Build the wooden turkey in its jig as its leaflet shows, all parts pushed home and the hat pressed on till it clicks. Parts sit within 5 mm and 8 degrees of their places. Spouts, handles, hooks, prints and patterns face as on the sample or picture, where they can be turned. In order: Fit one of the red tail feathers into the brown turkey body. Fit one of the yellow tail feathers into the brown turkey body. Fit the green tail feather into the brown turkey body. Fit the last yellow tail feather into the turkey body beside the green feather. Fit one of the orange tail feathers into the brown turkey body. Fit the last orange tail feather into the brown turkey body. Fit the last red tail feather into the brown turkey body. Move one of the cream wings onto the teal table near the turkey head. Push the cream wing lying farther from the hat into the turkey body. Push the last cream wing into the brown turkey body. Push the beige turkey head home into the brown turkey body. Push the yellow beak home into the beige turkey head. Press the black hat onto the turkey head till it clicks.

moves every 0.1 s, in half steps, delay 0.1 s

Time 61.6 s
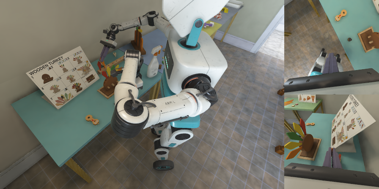C549 R435669472466571439420512559004e531601521 L499652370500600500449500586000e500579295

R489482394528496472500e416442441
R487486393529498477500
R485488391530498479500
R487492391532500480500
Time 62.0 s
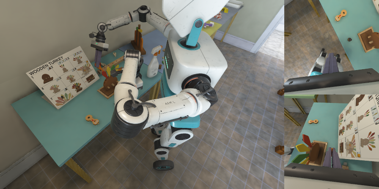C549 R432666448484588455421516559004e513590508 L499652370500600500449500586000e500579295

R489496392534500482500
R495504393537500485500
R503510395538500487500
R508518405534500490500e460490359
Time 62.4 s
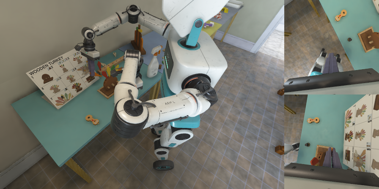C549 R430665428496597477422511562004e496582482 L499652370500600500449500586000e500579295

R516524422529500493500e474502377
R518524447522500495500
R520522470513500497500
R515514491
